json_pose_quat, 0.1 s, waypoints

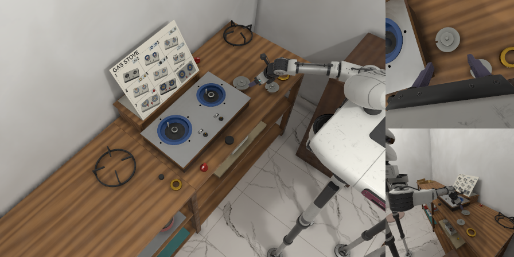R 724 -203 927, 52 -1 -85, -3 -100 0, 82. Base. Camera 89 754 2263, 42 -33 -85, -69 -72 -6
{"arm": {"position": [0.724, -0.203, 0.927], "rotation": [0.003, 0.963, -0.014, 0.271], "gripper": 0.082}, "base": [0.000, 0.000, 0.000]}

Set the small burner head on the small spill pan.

{"arm": {"position": [0.708, -0.230, 0.915], "rotation": [0.003, 0.963, -0.011, 0.268]}, "base": [0.000, 0.000, 0.001]}
